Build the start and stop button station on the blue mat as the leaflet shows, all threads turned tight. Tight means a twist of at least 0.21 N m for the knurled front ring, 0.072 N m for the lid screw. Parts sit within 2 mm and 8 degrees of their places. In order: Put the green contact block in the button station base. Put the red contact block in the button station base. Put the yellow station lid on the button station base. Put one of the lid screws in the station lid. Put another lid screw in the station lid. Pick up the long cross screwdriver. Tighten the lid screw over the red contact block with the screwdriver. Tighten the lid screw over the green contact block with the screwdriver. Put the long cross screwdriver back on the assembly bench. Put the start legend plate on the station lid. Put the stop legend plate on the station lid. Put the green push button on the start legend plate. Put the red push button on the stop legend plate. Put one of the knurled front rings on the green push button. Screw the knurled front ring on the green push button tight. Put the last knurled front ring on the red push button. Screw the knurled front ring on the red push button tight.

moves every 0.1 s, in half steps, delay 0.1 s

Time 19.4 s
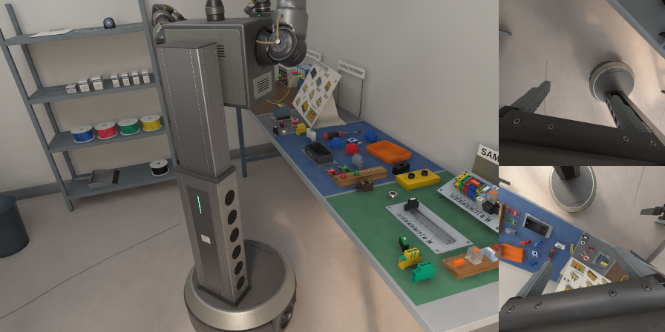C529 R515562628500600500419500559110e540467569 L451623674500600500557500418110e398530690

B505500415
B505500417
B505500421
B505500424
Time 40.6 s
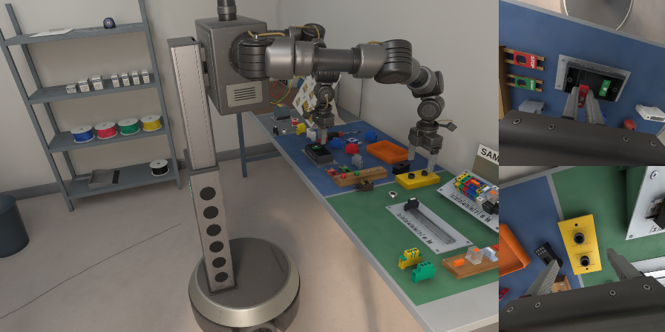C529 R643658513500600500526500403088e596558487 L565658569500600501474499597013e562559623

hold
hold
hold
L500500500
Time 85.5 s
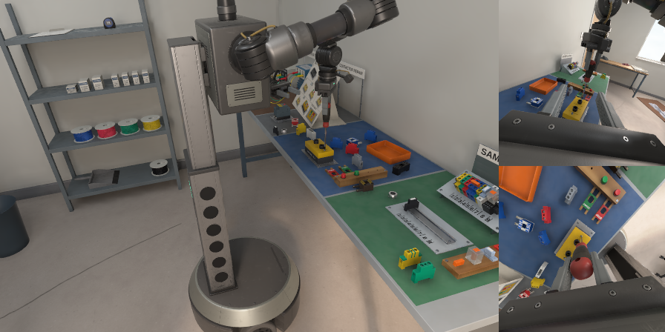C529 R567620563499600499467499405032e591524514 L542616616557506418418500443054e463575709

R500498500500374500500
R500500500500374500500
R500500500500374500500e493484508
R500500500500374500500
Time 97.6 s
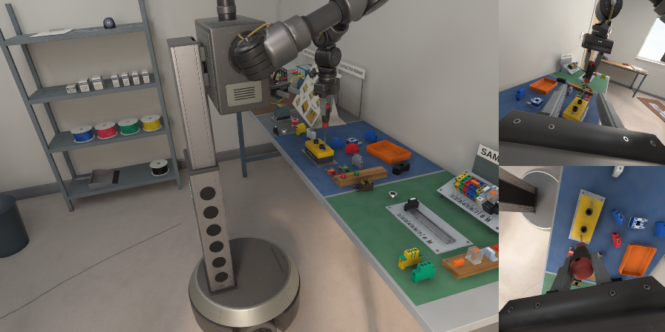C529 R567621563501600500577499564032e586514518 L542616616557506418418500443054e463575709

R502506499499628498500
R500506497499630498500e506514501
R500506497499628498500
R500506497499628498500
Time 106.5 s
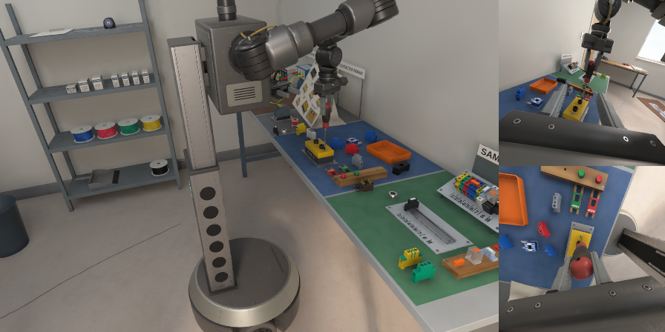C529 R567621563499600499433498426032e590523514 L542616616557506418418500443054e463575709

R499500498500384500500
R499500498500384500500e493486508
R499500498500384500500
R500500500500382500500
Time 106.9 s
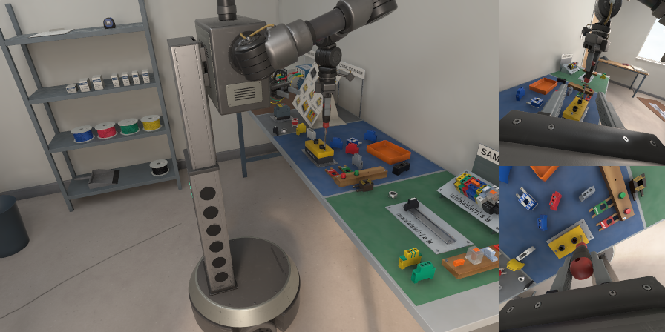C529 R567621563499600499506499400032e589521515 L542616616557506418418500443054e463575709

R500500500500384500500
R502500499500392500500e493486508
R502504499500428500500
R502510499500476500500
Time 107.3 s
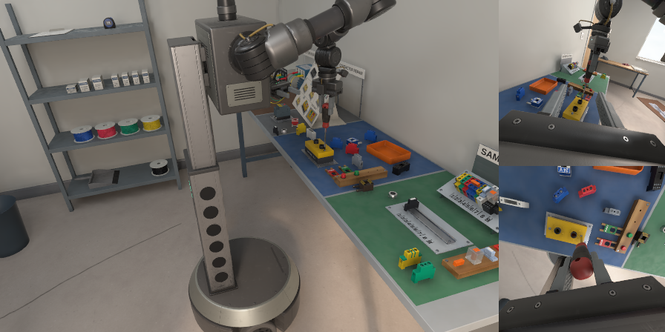C529 R567621563500600499573499431032e588519516 L542616616557506418418500443054e463575709

R499510498500538500500
R500508497499586498500
R500508497499612498500
R502508499498618501500e504516499
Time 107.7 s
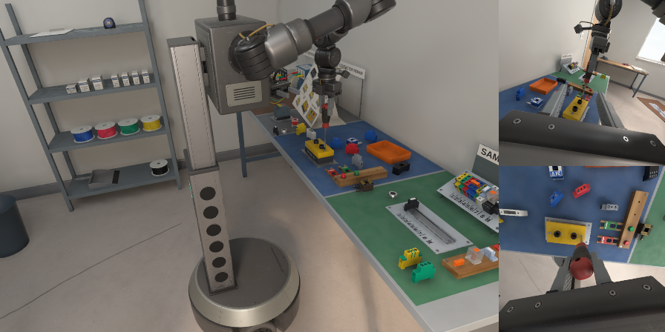C529 R567621563500600499549499413032e589519516 L542616616557506418418500443054e463575709

R502508499498620501500
R502508499500620500500
R500508497499620498500
R500508497500614500500e505516496
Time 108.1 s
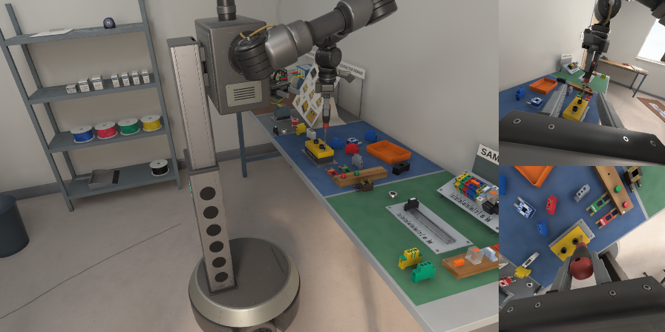C529 R567621563499600499473499404032e590522515 L542616616557506418418500443054e463575709

R502508499500576500500
R502508499498538501500
hold
hold
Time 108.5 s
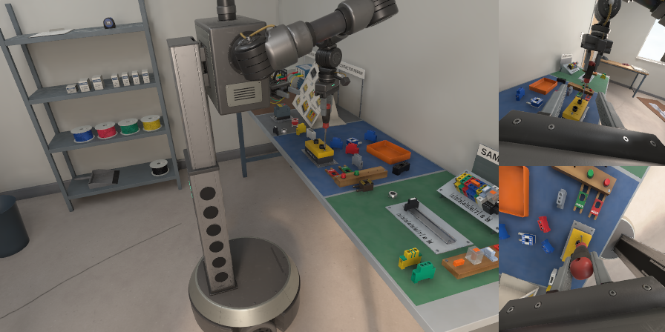C529 R567621563499600500436499424032e590523514 L542616616557506418418500443054e463575709

hold
R500482500500500500500
R498458501500492500500
R497456510500454500500
R493480518500412500500
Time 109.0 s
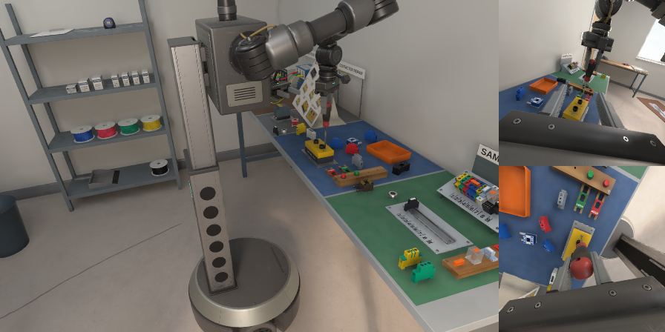C529 R567618563499600500437499422032e589520514 L542616616557506418418500443054e463575709

R492496526500386500500e485484533
R494500529500380500500e483482535
R494500529500378500500e483484535
R492500526500380500500e485488531
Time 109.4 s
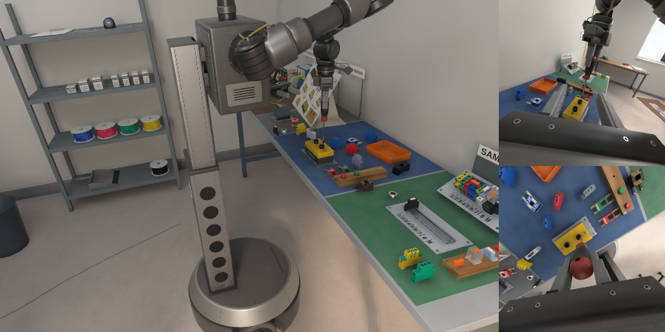C529 R566615567500600499500499400032e587516519 L542616616557506418418500443054e463575709

R493498525500380500500e484486529
R493498525500380500500e485486526
R493500528501380502500e483486527
R493500528501380502500
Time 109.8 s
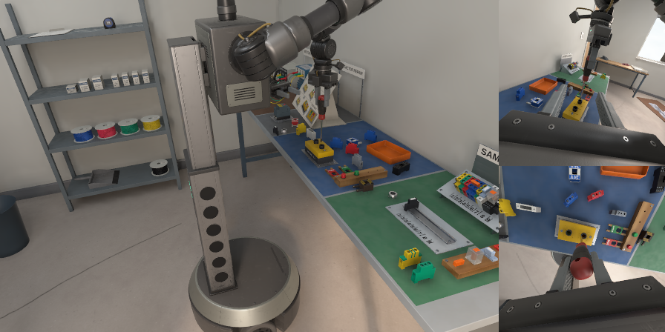C529 R565615573501600498573499431032e584514525 L542616616557506418418500443054e463575709

R492500526500382500500
R492498526500380500500
R492498526500378500500
R492500526501380502500e477482527
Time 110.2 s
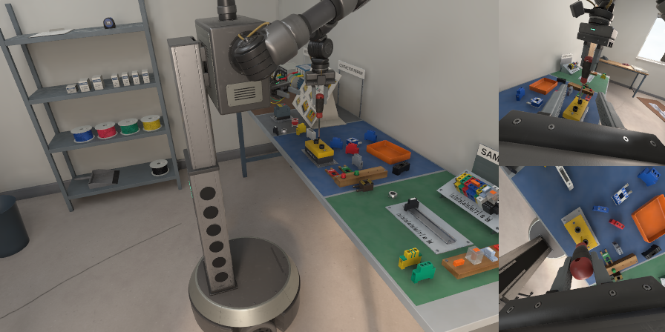C529 R563616578501600499600499506032e580511530 L542616616557506418418500443054e463575709

R493500528501380502500
R493500528500378500500
R492500526500380500500
R492498526500380500500
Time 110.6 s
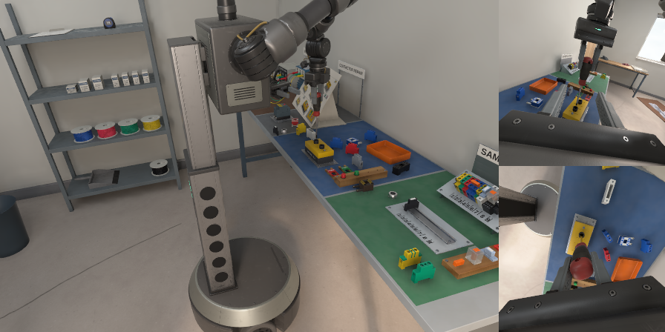C529 R562616583501600500564500577032e576508536 L542616616557506418418500443054e463575709

R493498525501380502500
R495498524501388502500e472482523
R496500515500424500500
hold
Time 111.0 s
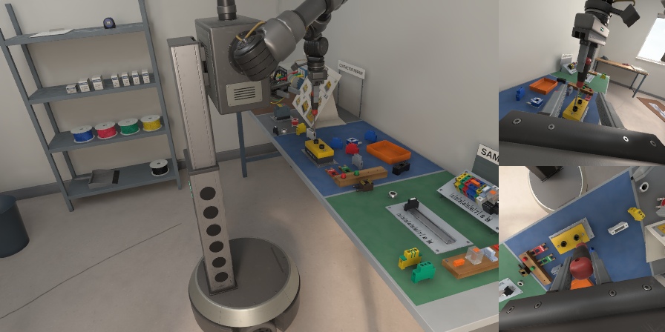C529 R561615589500600501489499599032e571506540 L542616616557506418418500443054e463575709

hold
hold
hold
hold
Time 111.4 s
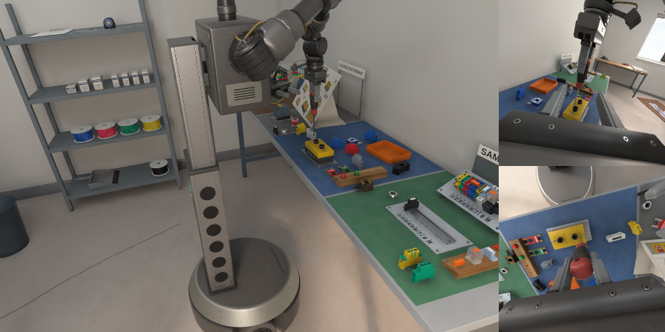C529 R560616589500600500474500597032e569505542 L542616616557506418418500443054e463575709

R498514501
R498526501501500502500
R500530500
R502524499e516526501
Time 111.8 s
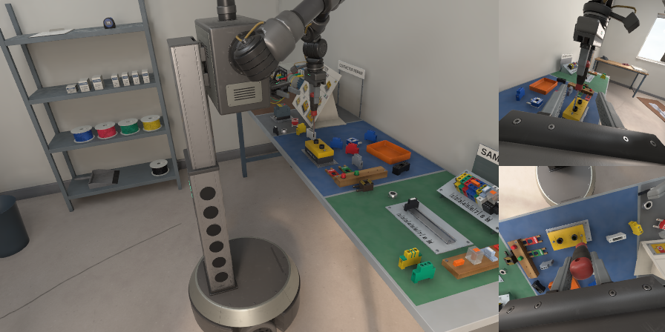C529 R560618590500600501474499597032e570507543 L542616616557506418418500443054e463575709

Re512520499
R499506498
hold
hold
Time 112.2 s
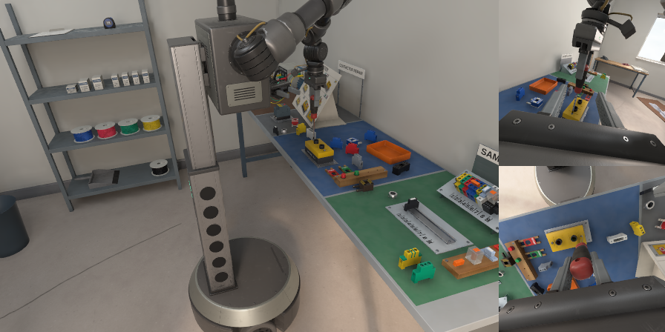C529 R560620590500600501475499597032e572510543 L542616616557506418418500443054e463575709

hold
R499506498500546500500
R499506498500594500500
R500504500500622500500
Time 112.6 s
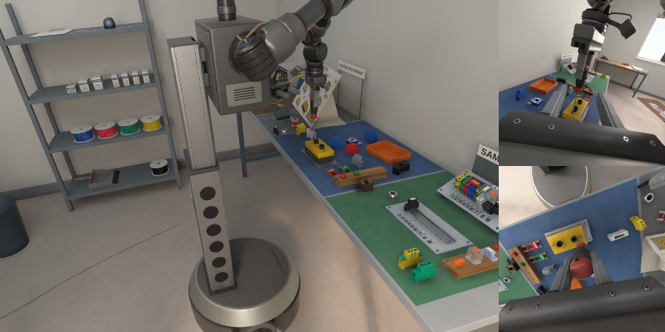C529 R560621590500600501493499600032e572510542 L542616616557506418418500443054e463575709

R500504500500626500500
R500504500500626500500
R500504500500626500500e515524494
R502504499501626502500
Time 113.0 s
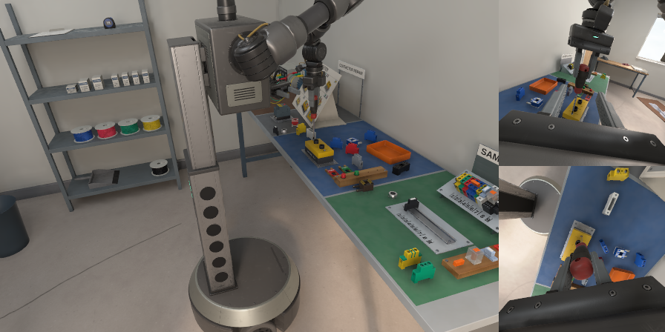C529 R560621590501600500570499572032e576515541 L542616616557506418418500443054e463575709

R502504499500626500500
R502504499500626500500
R502504499500626500500
R500504497500628500500e512526496
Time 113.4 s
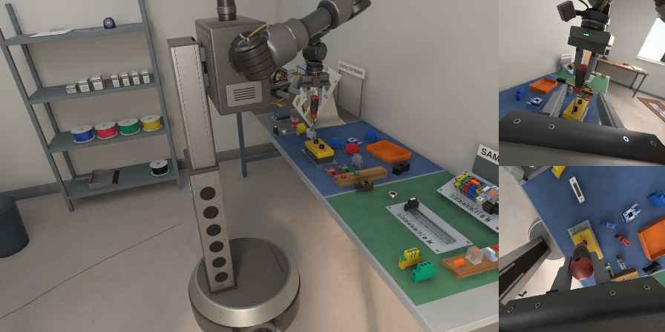C529 R560621590501600499600499495032e578520540 L542616616557506418418500443054e463575709

R500504497500626500500
R500504497500626500500
R500504500498626501500
R502504499498628501500
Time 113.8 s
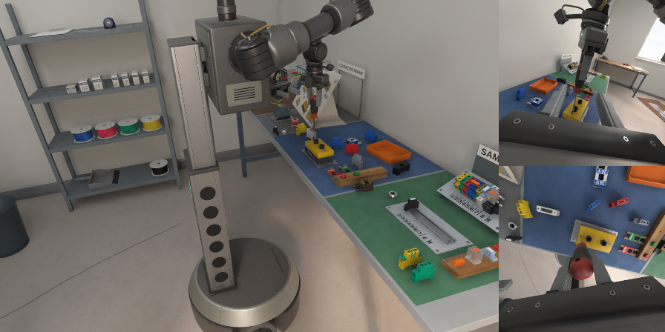C529 R560621589500600499561499421032e581525539 L542616616557506418418500443054e463575709

R500504497500626500500e503506498
R500504497500626500500e502500496
R499504498500626500500
R499504498498626501500e500502500
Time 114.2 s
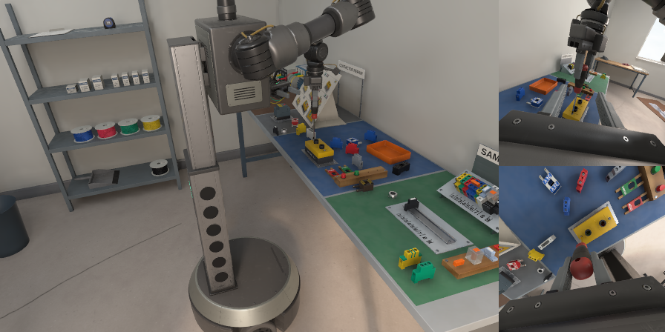C529 R560621589499600500481499402032e582528538 L542616616557506418418500443054e463575709

R499504498498626501500
R499504498498626501500e503506498
R499504498500628500500e500500500
R499504498500628500500
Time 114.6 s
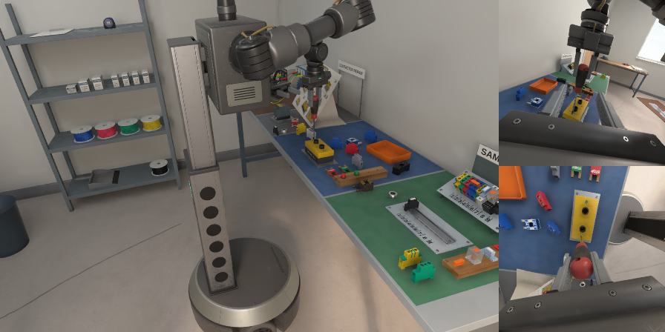C529 R560621589499600500414499450032e583529537 L542616616557506418418500443054e463575709

R499504498500626500500e502506499
R500504500498626501500e500500500
R500504500500620503500
R500504500498580501500
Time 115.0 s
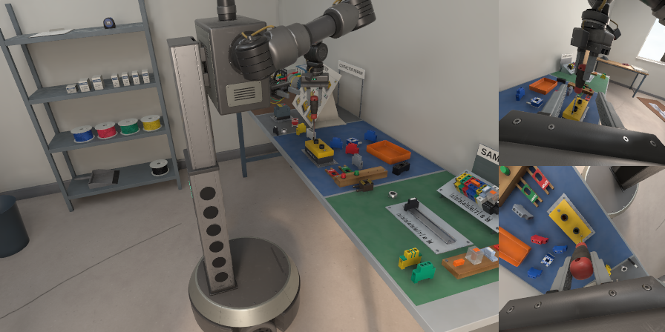C529 R560621589499600501405499532032e583529537 L542616616557506418418500443054e463575709

R499504498500534500500
hold
hold
hold
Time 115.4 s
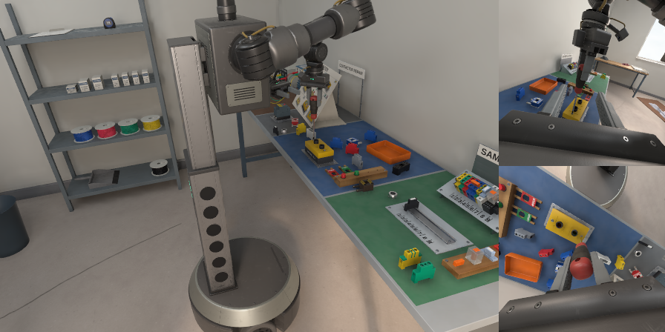C529 R560621589500600501416499554032e583530537 L542616616557506418418500443054e463575709

R500500500
R501496502498492501500e499488498
R500496500498452501500e496482501
R500496500500408500500
R499498498502380499500e491474504
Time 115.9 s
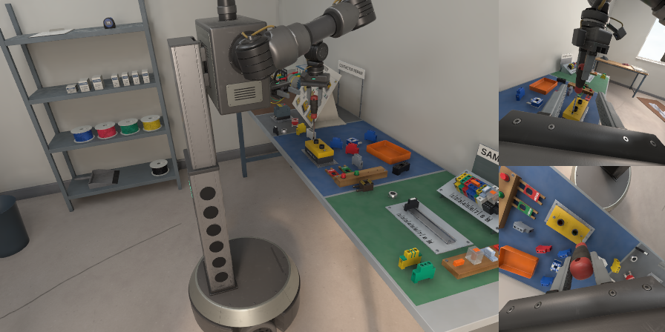C529 R560620590499600501407499537032e583528537 L542616616557506418418500443054e463575709

R499498498500374500500
R499498498500374500500
R500500500500376500500e486474508
R500500500500374500500
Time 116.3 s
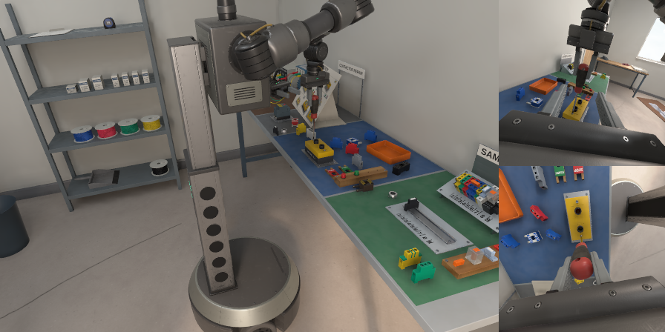C529 R560620589499600500411499454032e581523538 L542616616557506418418500443054e463575709

R500500500500374500500
R499498498500372500500e484472509
R500500497500374500500
R500500497500374500500e480470510
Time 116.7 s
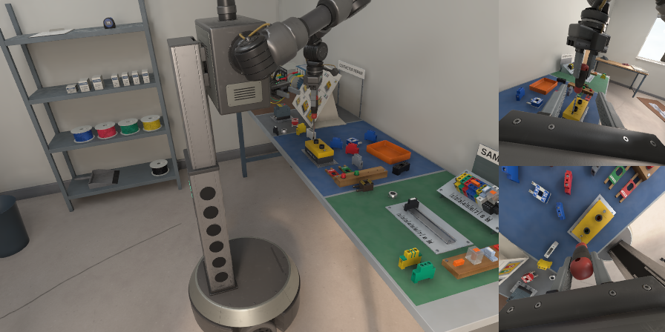C529 R560620589499600499477499403032e578518540 L542616616557506418418500443054e463575709

R500500500500374500500
R500498500500374500500
R500498500500372500500e492488506
R500500500500372500500
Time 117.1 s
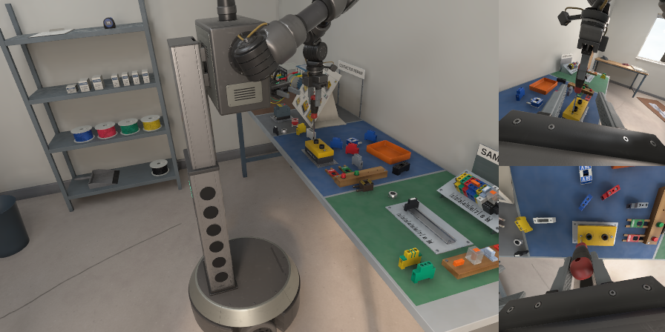C529 R560620589500600499559499419032e574513542 L542616616557506418418500443054e463575709

R500500500500374500500e502502499
R502500499500372500500
R502498499501372502500e504502495
R502498499500374500500e502500499
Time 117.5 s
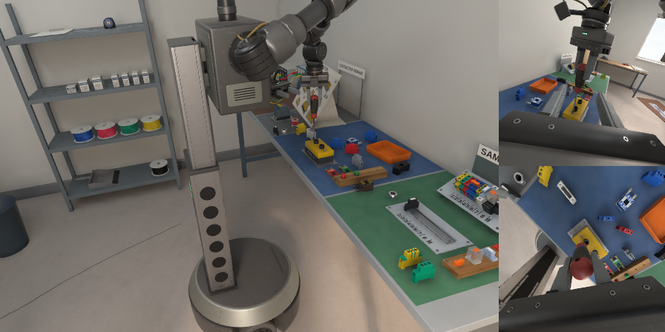C529 R560620590501600499600499493032e573513542 L542616616557506418418500443054e463575709

R499500498500374500500
R499500498500374500500e502500499
R500500500500382500500
R500504500500420500500
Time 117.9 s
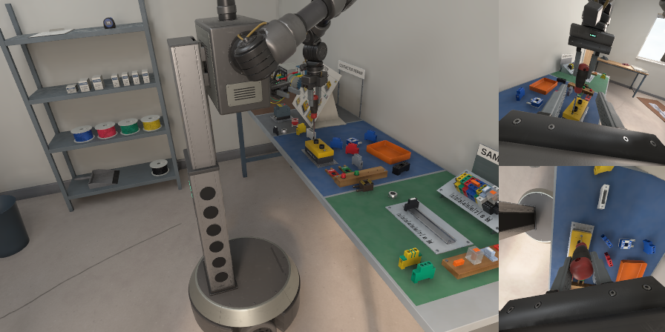C529 R560620589501600500571499570032e574512542 L542616616557506418418500443054e463575709

R500508500500472500500
R499508498500542500500
R499506498500596500500
R502506499500624500500
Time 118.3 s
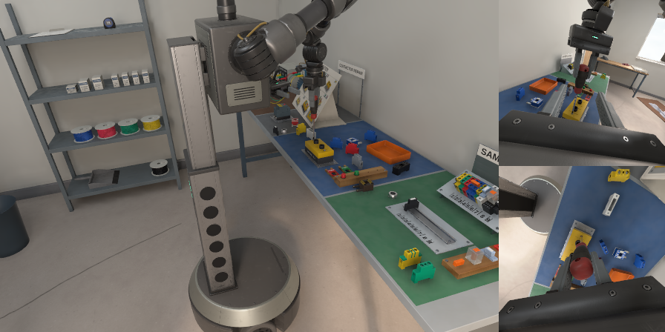C529 R560621590501600500567499574032e574512542 L542616616557506418418500443054e463575709

R502506499500632500500
R502506499500634500500
R502506499500634500500
R502506499500632500500e514528495
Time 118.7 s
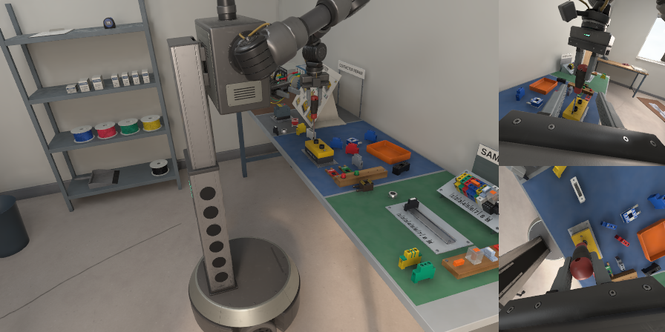C529 R560621590501600500600499496032e577518541 L542616616557506418418500443054e463575709

R500506497500632500500
R499506498500634500500
R499506498498634501500
R500506500498632501500e509520496
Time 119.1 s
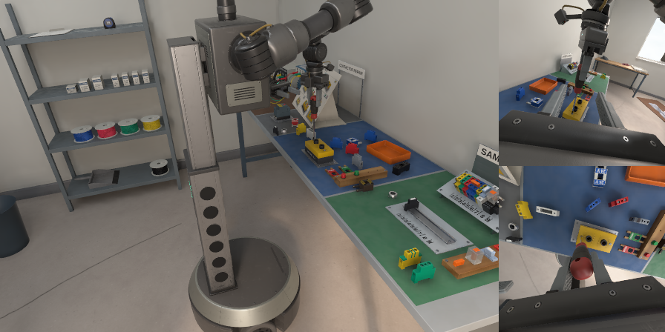C529 R560621589500600499560499420032e580523539 L542616616557506418418500443054e463575709

R502506499498632501500
R499506498500634500500e510518493
R499506498500634500500
R500506500500632500500e505508496
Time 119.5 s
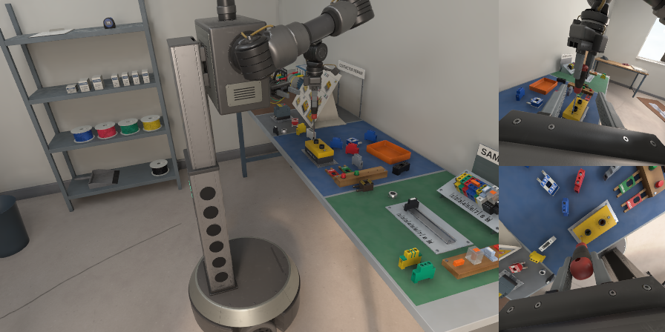C529 R560621589500600500476499403032e582527538 L542616616557506418418500443054e463575709

R500506500500632503500e503508498
R500506500500632503500e502506499
R499506498500634500500e502506499
R499506498500634500500
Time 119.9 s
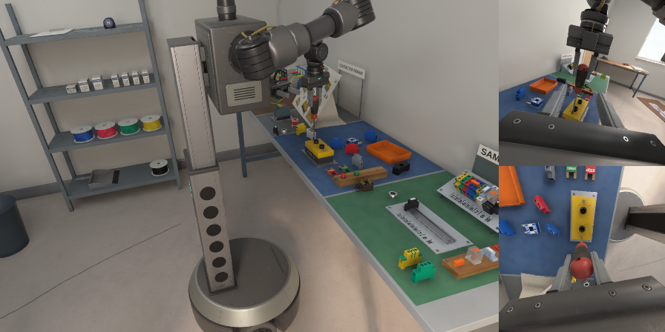C529 R560621590499600500410499457032e582528538 L542616616557506418418500443054e463575709

R500506500500632500500e505512496
R502506499500632503500e500502500
R502506499501624502500
R500506500500584500500
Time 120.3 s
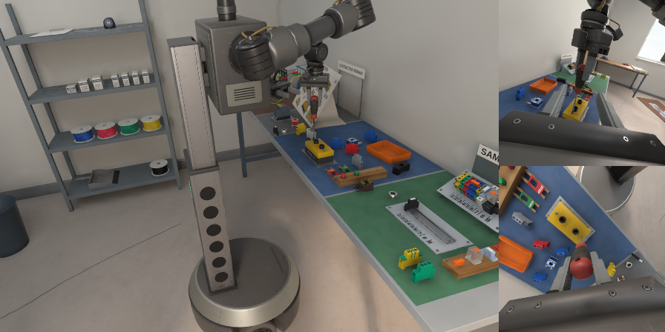C529 R560621589499600501410499543032e583529537 L542616616557506418418500443054e463575709

R500506500500538500500
hold
hold
R500500500
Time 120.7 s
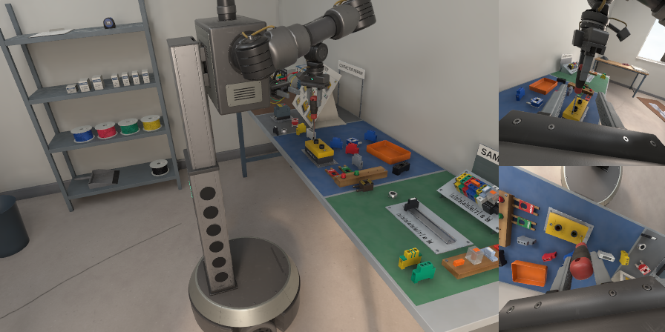C529 R560621589500600501423499564032e583530537 L542616616557506418418500443054e463575709

R500496500500494500500
R500496500500454500500e494482502
R500496500500408500500
R499498498500382500500
R497498500500376500500
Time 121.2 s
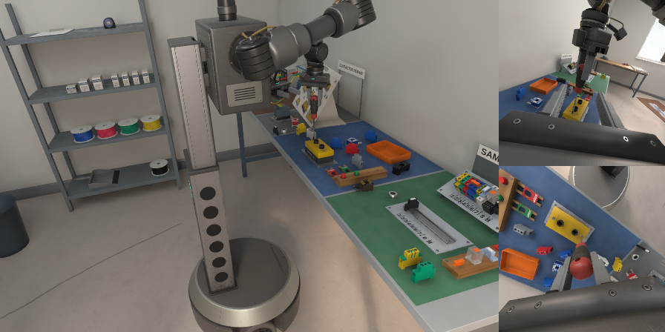C529 R560621589499600501408499539032e582527537 L542616616557506418418500443054e463575709

R500500500500372500500e489470506
R500500500500372500500
R500500500500372500500
R499500498500374500500e484472509
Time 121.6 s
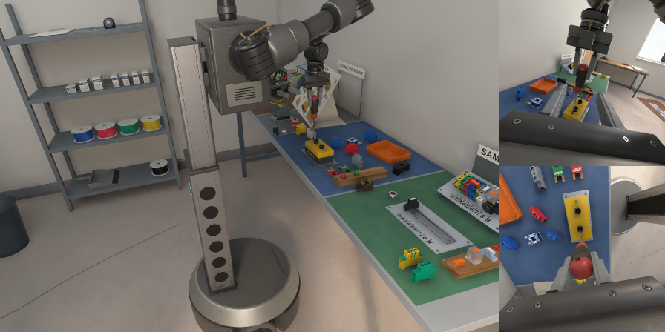C529 R560621590499600500410499456032e580522538 L542616616557506418418500443054e463575709

R499498498500372500500
R499498498500374500500
R500500500500374500500e483474510
R502500499501374502500
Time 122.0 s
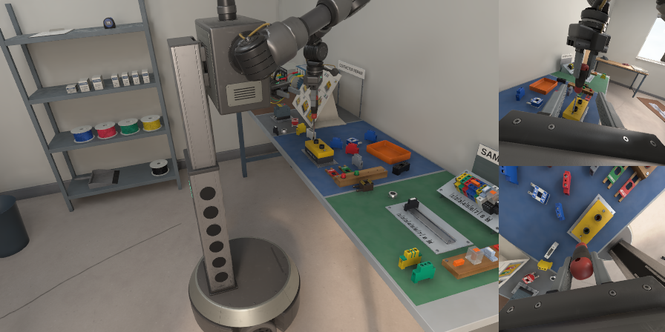C529 R560620589499600499475499403032e577517540 L542616616557506418418500443054e463575709

R500500500501374502500
R499500498500374500500
R499500498502372499500e491488504
R499498498500372500500e502502499
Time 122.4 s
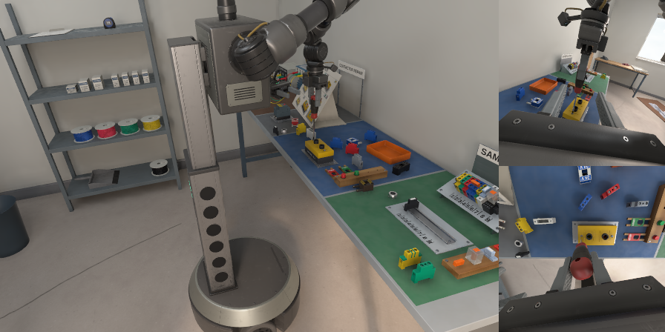C529 R560621590500600499557499418032e574513542 L542616616557506418418500443054e463575709

R502498499500372500500
R502500499500374500500e500498500
R500500500500374500500e503502498
R500500500500372500500
